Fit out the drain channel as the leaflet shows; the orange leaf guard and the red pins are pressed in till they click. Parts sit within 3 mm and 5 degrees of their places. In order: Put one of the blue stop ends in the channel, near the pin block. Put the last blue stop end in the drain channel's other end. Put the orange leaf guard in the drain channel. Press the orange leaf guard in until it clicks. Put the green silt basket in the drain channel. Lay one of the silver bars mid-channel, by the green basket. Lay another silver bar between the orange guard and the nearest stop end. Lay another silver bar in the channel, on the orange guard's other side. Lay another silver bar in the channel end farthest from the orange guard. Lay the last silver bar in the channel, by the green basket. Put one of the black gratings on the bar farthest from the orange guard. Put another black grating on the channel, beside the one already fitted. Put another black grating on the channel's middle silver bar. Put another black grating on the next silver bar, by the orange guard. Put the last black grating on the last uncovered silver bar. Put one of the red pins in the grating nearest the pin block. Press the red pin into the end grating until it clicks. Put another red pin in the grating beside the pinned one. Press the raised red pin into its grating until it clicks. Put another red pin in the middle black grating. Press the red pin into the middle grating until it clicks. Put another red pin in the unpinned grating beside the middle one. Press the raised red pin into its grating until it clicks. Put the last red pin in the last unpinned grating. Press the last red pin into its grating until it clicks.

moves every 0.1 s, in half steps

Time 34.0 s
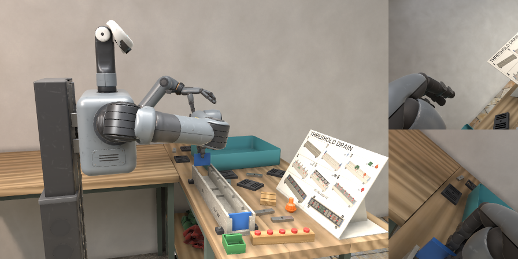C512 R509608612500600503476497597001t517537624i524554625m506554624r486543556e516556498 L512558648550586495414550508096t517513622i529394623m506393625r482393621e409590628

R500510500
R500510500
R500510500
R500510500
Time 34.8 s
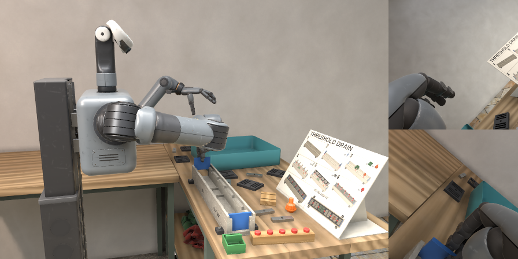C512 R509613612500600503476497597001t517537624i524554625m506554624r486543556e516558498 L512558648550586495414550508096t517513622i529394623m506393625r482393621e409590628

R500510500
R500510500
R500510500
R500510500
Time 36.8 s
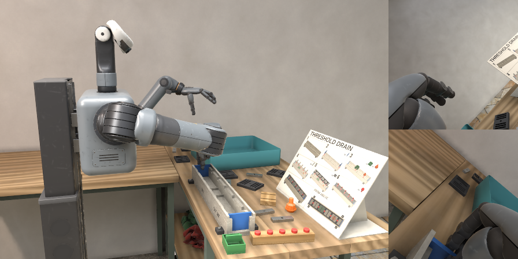C512 R509622612500600503476497597001t517537624i524554625m506554624r486543556e514562499 L512558648550586495414550508096t517513622i529394623m506393625r482393621e409590628

hold
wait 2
Lm500507500r500502500
Lm500533495r502520501
Lm500555474r504551488
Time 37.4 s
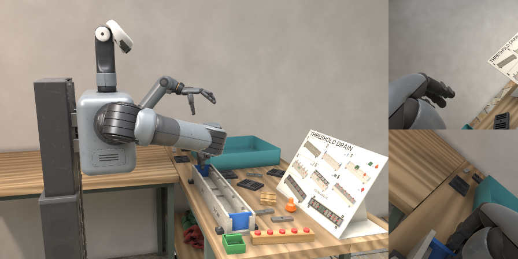C512 R509622612500600503476497597001t517537624i524554625m506554624r486543556e514562499 L512558648550586495414550508096t517513622i529394623m506405624r483399622e409590628

Li500501500m500551458r505562459
Lm500528461r503543450
hold
Lm500503492
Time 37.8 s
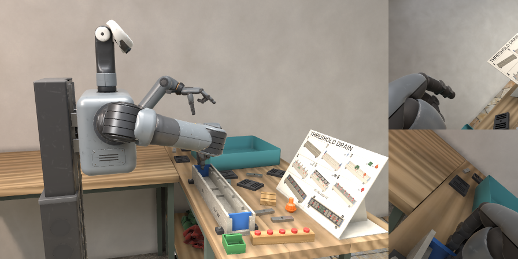C512 R509622612500600503476497597001t517537624i524554625m506554624r486543556e514562499 L512558648550586496414550508071t517513622i529395624m506456580r487461574e409590628

Lm500500495r500500494
Rt503515495i499491497m500495498 Lr500499496
Rt501505498i500497499m500498499 Lr500499496
Rt500499500i500501500m500501500 Lm500500499r500499498
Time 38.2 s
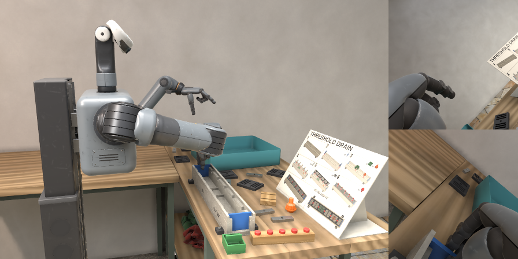C512 R509622612500600503476497597002t517536624i524555625m506555624r486543556e514562499 L512558648550586496414550508071t517513622i529395624m506456575r487460567e409590628

Rt500499500
Rt500499500i500502500m500502500
R501500498t500498500i500502500m500502500
Rt500495500i501507500m500506500r500499502
Rt500493500i501508499m500507500r500499505
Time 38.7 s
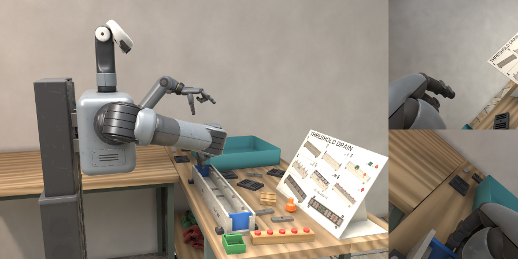C512 R509622612500600503476497597009t517533624i524558625m506558624r486542557e514562499 L512558648550586495414550508071t517513622i529395624m506456575r487460567e409590628

Rt500496500r500498506
Rr500498506
R500496500i500501500r500499505 L503500497t500497501i499508502
R500472500r500500504 L514508480500502503500t500492502i499513502
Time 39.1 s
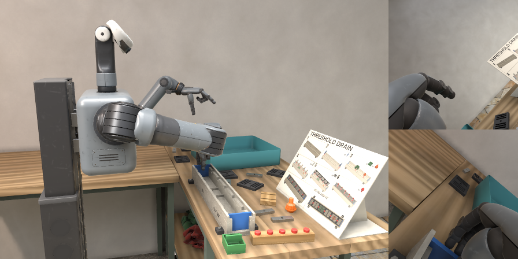C512 R509622612500600503476497597019t517529624i525565624m506564624r487540564e514562499 L512558648550586495414550508070t517512622i529397624m506456575r487460567e409590628

R501444496502502501500 L528518461502506504500t500488502i499515501
R512420473503506500500 L543528437505510507500t500490501i499511500
R524406450504512498500 L557536417505512510500t500489500i499510500
R540422419507518498500 L566540407504512511500t500491500i499511500
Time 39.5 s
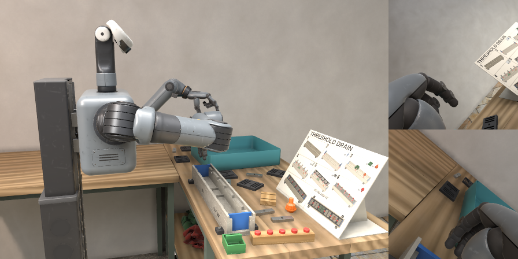C512 R512606607501600505480495598019t517529624i525565625m506564624r487540567e519556491 L521564635545589494412545515048t517499624i527414625m506456575r487460567e412590629

R551448394510522498500e533486378 L568542405504512511500t500490500i499511500
R556462385510524498500e520492365 L569544404505512510500t500490500i499511500
R556464385510524498500e506492366 L566544404505512510500t500491500i500506500
R553466385510524498500 L565542405504514511500t500492500i500505500
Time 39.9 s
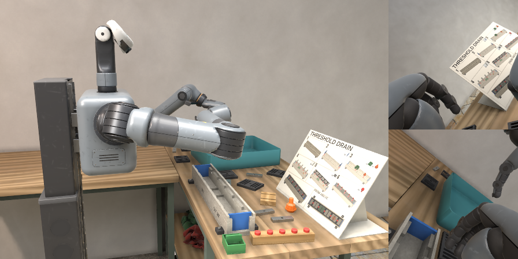C512 R524595583504599513498487599019t517529624i525565625m506564624r487540567e524554463 L536574614536593494410537524029t517487624i526427625m506456575r487460567e423588631

R554464384511524496500 L566544407502514510500t500492500e577502490
R556464385511524496500 L566544407502512510500t500502499i500503499e581506479
R557466383510526498500 L568544405505512510500t500490498i499513497m500500499r500500499e585502475
R556466385510526498500 L568542405505514510500t500498500i500501500m500501500r500500501e584500469
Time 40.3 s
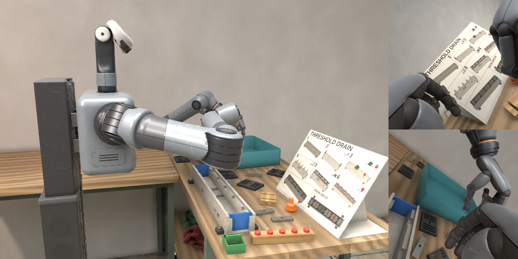C512 R536587558510597520516478596019t517529624i525565625m506564624r487540567e518552436 L551584594527596494410528534021t517482623i525433624m506456575r487460566e441588628

R555464386510524498500 L568542405502514510500t499496500i500497501m500500501r500500501
R553464385510524498500 L568542405502512510500m500500501
R553464385511524496500 L568544405505512510500t500499500
R555464386511524496500 L568544405505514510500
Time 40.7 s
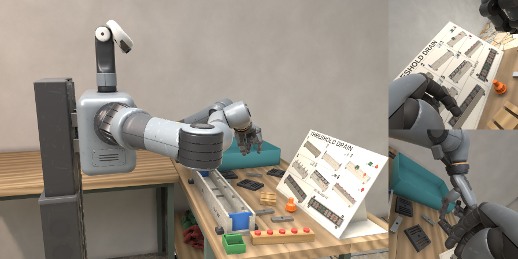C512 R549579533517595526533469589019t517529624i525565625m506564624r487540567e503543414 L565594573518598495412519544018t516478623i526430625m506456575r487460567e460586618

R553464388510524498500 L568542405504514511500
R553464388510524498500 L569544404502514510500
R555464386511526496500 L569544404502512510500r500500499
R555462386511526496500 L566544404504512511500
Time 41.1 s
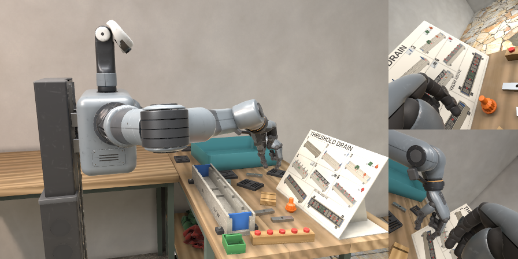C512 R561571508525592530548461578019t517529624i525565625m506564624r487540567e485530402 L580604552509600496416510553018t517477623i526430625m506456575r487460567e477581603

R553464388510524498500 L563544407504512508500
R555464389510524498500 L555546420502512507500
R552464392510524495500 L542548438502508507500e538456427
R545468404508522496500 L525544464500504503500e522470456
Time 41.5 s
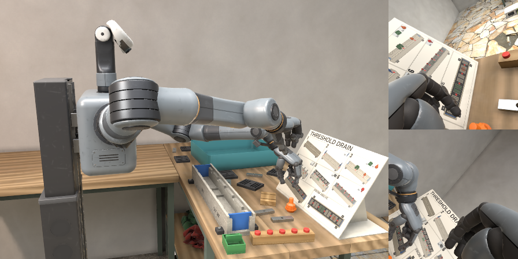C512 R573563484533589532560454565019t517529624i525565625m506564624r487540567e472518401 L591614535502600499420502560018t517477623i526430625m506456575r487460566e489572584

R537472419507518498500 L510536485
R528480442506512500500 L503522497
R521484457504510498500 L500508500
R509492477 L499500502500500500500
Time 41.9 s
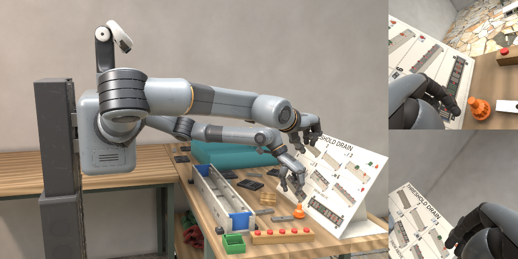C512 R581558470538587533566450556019t517529624i525565625m506564624r487540567e468516401 L593619534502600499420503561018t517477623i526430625m506456575r487460566e490571581

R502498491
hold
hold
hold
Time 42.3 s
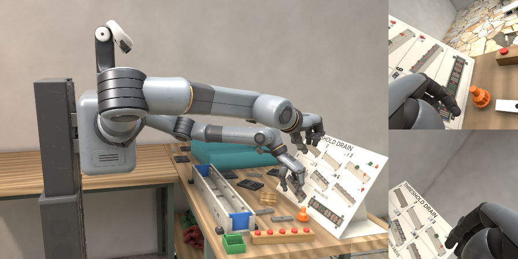C512 R581558469538587533566450555019t517529624i525565625m506564624r487540567e468515401 L593619534502600499420502561018t517477623i526430625m506456575r487460566e490571581

hold
L500500500
R499498502 L500498500
R499490502e501492498 L500490500e500490500
R500478500e501480498 L500478500e500476500
R500466500e501468498 L500466500e500466500
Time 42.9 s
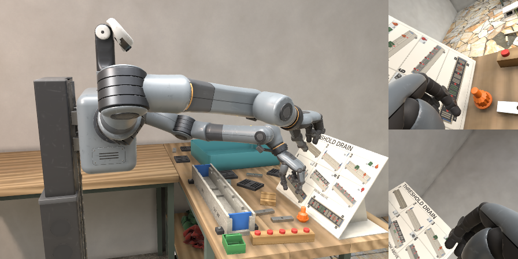C512 R581556469538587533566450555019t517529624i525565625m506564624r487540567e468513400 L593617534502600499420502561018t517477623i526430625m506456575r487460566e490568581

R500458500e500462500 L500458500e500462500
R499448502e497460500 L500448500e500460503
R498458499e498462499 L500456500e500462503
R500462500e500462500 L500462500e500462500
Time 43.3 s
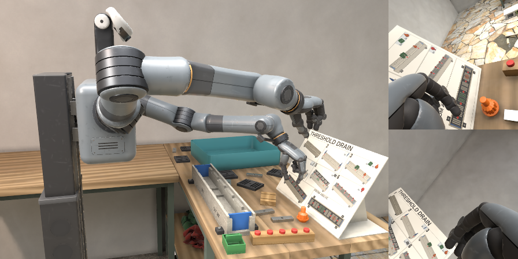C512 R581545469538587532566450555019t517529624i525565625m506564624r487540567e468505401 L593607534502600499420502561018t517477623i526430625m506456575r487460566e490560581

R500462500e500462500 L498462499e500462500
R500464500e500462500 L498462499e500464500
R499464502e500464500 L499466502e498464499
R500462500e500462500 L499462502e500462500
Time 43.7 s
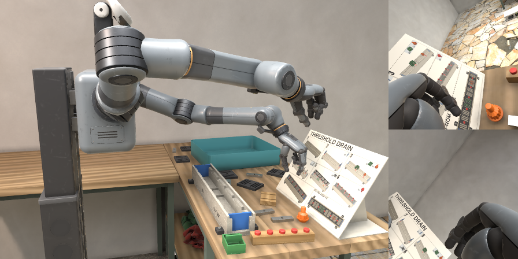C512 R581538469538587532567450555019t517529624i525565625m506564624r487540567e468497401 L593599534502600499420502561018t517477623i526430625m506456575r487460566e490552581

R500458500e500460500 L500458500e500460500
R498464499e500462500 L500462500e500460500
R499462502e500460500 L500462500e500460500
R500460500e500460500 L500460500e500460500
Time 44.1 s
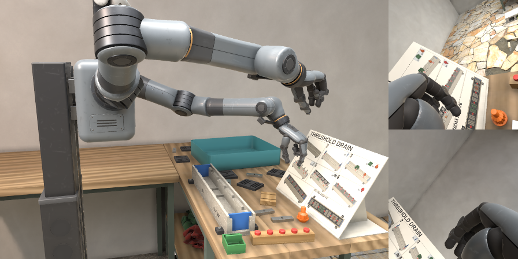C512 R581529469538587533566450555019t517529624i525565625m506564624r487540567e468488401 L593590534502600499420502561018t517477623i526430625m506456575r487460566e490543581

R500460500e500460500 L500460500e500460500
R499460502e500462500 L500462500e500462500
R500462500e500462500 L500462500e500464500
R500464500e500464500 L500464500e500464500
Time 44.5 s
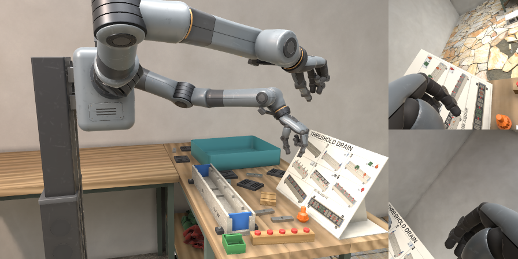C512 R581520469538587532566450555019t517529624i525565625m506564624r487540567e468479401 L593581534502600499420502561018t517477623i526430625m506456575r487460566e490534581

R500466500e501466498 L498466499e498466499
R499468502e501462498 L500468500e498464499
R499476502e501464498 L500476500e498466499
R500488500e501480498 L499486502e498480499
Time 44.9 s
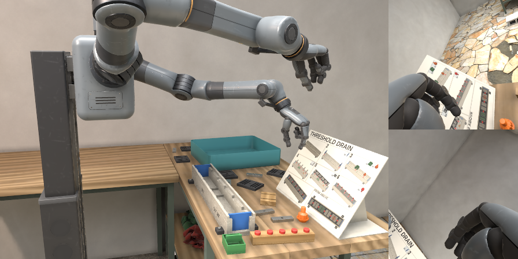C512 R581514469538587533566450555019t517529624i525565625m506564624r487540567e468471400 L593575534502600499420502561018t517477623i526430625m506456575r487460566e490526581

hold
hold
hold
hold
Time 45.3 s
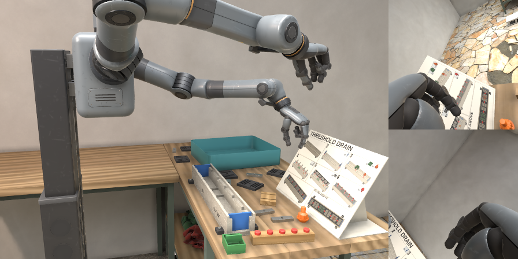C512 R581513469538587533567450555019t517529624i525565625m506564624r487540567e468471400 L593574534502600499420502561018t517477623i526430625m506456575r487460566e490526581

L499498502498502499500
L499498504491510495500
L498500509482518487500
L495500515469528481500
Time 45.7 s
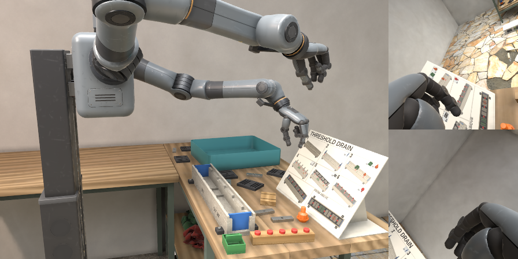C512 R581513469538587533566450555019t517529624i525565625m506564624r487540567e468471400 L593574534506599492425510566018t517477623i526430625m506456575r487460566e489528584

L493498518460536479500
L491488516452536485500
L489476507450530500500
L485460484468506525500
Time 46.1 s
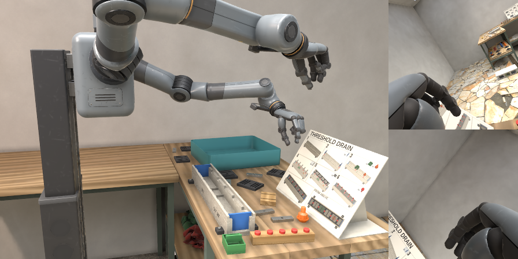C512 R581513470538587532566450556019t517529624i525565625m506564624r487540567e468471400 L591571536509590457445540573018t517477623i526430625m506456575r487460566e488528585

L482450469490484549500
L482450466505472559500
L482456466513466559500
L483462464519464555500
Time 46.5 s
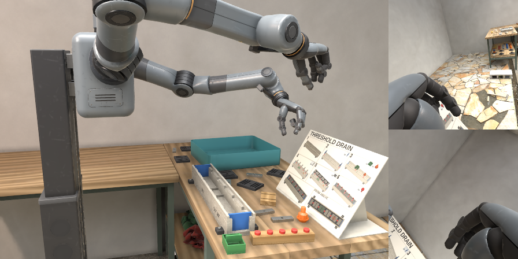C512 R581513469538587533566450555019t517529624i525565625m506564624r487540567e468471400 L586561529482588456421514560018t517477623i526430625m506456575r487460566e490523585

L484468460523462554500
L485474453525458550500
L483480446529454543500
L478494437535452527500
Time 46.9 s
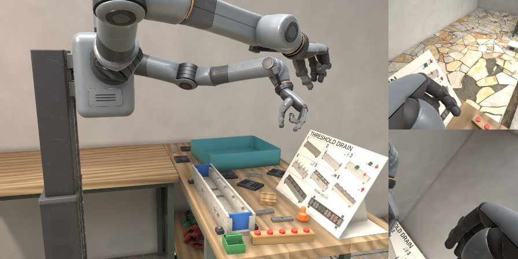C512 R581513469538587532566450555019t517529624i525565625m506564624r487540567e468471400 L582555519462585463409473531018t517477623i526430625m506456575r487460566e494515578

L474508428541452511500
L476530430543456487500e502504470
L483548433543466465500
L493560444539478451500
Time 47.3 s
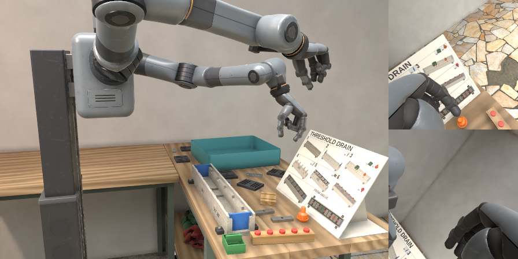C512 R581513469538587533566450555019t517529624i525565625m506564624r487540567e468471400 L578561505479596482403477491018t517477623i526430625m506456575r487460566e494516570

L508564460534492448500
L537558497523510457500
L565544537515526473500
L574526561506530492500
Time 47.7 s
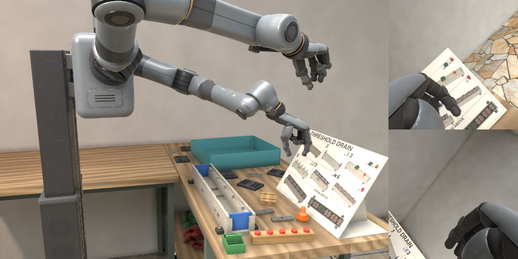C512 R581513469538586533566450555019t517529624i525565625m506564624r487540567e468471400 L585572502507600500401507492018t517477623i526430625m506456575r487460566e493521566

L568508565502528507500
L550498553498520512500
L532496533496514507500e506472484
L515496513497508503500e505480491
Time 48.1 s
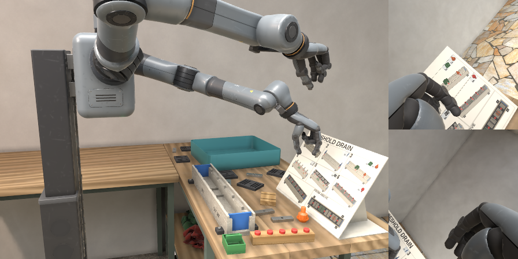C512 R581513469538587532566450555019t517529624i525565625m506564624r487540567e468471400 L598575515503600500401503512018t517477623i526430625m506456575r487460566e494516563

hold
hold
hold
L500500503
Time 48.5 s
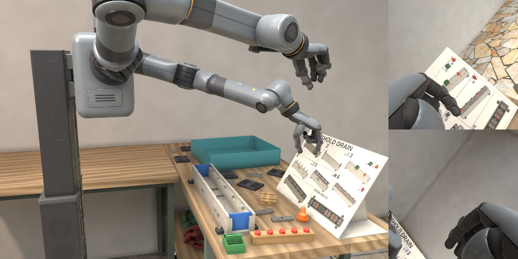C512 R581513469538587533566450555019t517529624i525565625m506564624r487540567e468471400 L598574515503600500401503513018t517477623i526430625m506456575r487460566e494515563

hold
R498502499 L500502500
R498510499e499508502 L500510500e500510497
R500522500e499522502 L500522500e500522500
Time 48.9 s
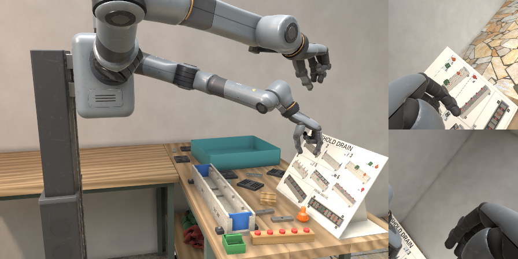C512 R581514469538586533566450555019t517529624i525565625m506564624r487540567e468472400 L598575515503600499401503513018t517477623i526430625m506456575r487460566e494516563

R500534500e500536500 L500534500e502534501
R502542501e500542500 L502542501e500542500
R502550501e500544500 L502550501e498548496
R500554500e500546500 L500552500e498548496
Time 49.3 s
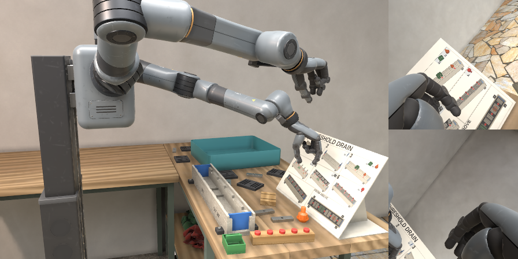C512 R581523469538587532567450555019t517529624i525565625m506564624r487540567e468480401 L599585516503600499401503513018t517477623i526430625m506456575r487460566e494525562

R497548500e500546500 L498548499e500546497
R497542500e498544499 L498542499e500544500
R499540502e500542500 L499540502e500542500
R499540502e500540500 L499540502e498540499
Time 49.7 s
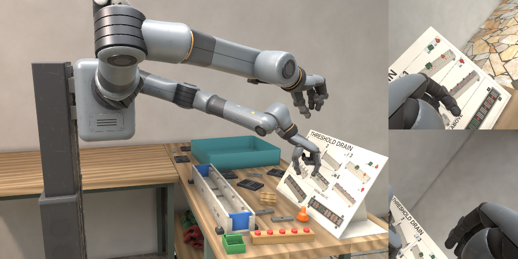C512 R581533469538587533566450555019t517529624i525565625m506564624r487540567e468490400 L598595515503600499401503513018t517477623i526430625m506456575r487460566e494535562

R500538500e500538500 L500538500e498538499
R500538500e502538501 L498540499e501538498
R500538500e500538500 L500536500e500536500
R499532502e500536500 L500534500e502536501
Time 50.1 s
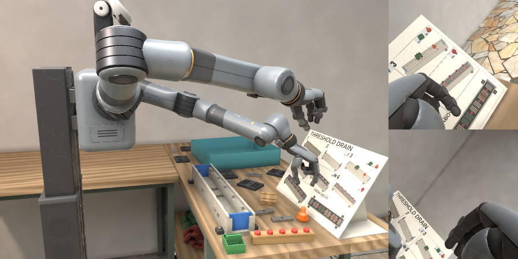C512 R581542469538587533566450555019t517529624i525565625m506564624r487540567e469498400 L598604515503600500401503513018t517477623i526430625m506456575r487460566e494543562

R499538502e500538500 L500536500e500538500
R500538500e500538500 L500536500e500538500
R500536500e500540500 L500538500e500538500
R500538500e500538500 L500538500e502538501
